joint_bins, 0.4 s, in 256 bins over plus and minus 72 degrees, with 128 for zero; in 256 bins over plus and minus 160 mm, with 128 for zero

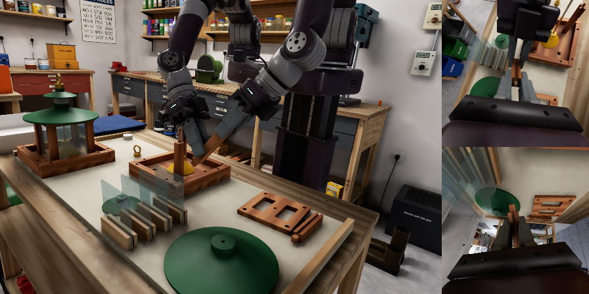R joints -29 55 29 60 66 38 -141, 471 179 967, -4 62 -79, -91 -34 -22, 19. L joints 26 16 55 89 76 39 11, 442 224 1020, 37 -50 -79, -91 -34 -22, 19. Torso joints 846. Base. Camera 810 690 1175, -58 -75 -31, -80 59 7

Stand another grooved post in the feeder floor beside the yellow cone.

128 127 128 128 129 127 128 98 128 128 128 128 128 128 128 1 128 128 128 128
